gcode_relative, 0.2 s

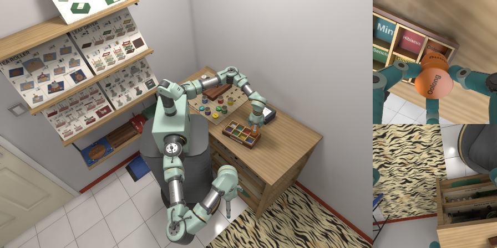R 298 -400 259, 0 0 -100, 0 100 0, 142, tips 0 -82 147, 71 41 147, -71 41 147. L 522 125 133, 0 0 -100, 96 27 0, 42, tips 0 28 145, 26 -13 146, -23 -18 145. Base. Camera 265 -786 1306, -14 63 -76, 99 5 -14

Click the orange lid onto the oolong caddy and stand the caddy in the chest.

T1 G91 G1 X0.1 Y0.3 Z0.1
T2 G91 G1 X0.0 Y1.3 Z-14.3 A0.0 B0.0 C0.0 S26.4
T2 M100 (index) -1.3 -1.2 0.1
T2 M100 (middle) -1.2 0.5 -0.1
